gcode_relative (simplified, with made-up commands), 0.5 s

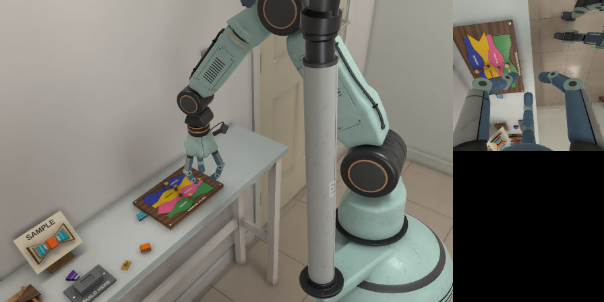R 383 197 144, -1 1 -100, -93 37 1, 40, tips 0 -28 147, 24 14 146, -24 14 147. Base. Camera -444 655 927, 67 -44 -60, -58 -81 -5

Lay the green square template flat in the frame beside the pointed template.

M2
